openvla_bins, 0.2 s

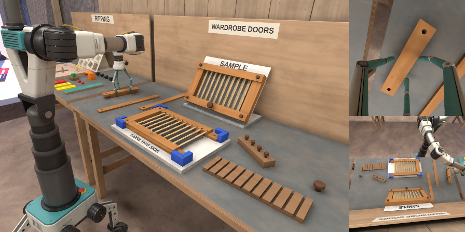R -360 -175 1589, -1 91 42, 56 35 -75, 80, tips 0 -46 200, 40 23 200, -41 23 200. Base. Camera 549, 0 -91 -42

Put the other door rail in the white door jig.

128 128 128 127 130 128 117 128 128 128 128 128 128 128 128 128 128 128 128
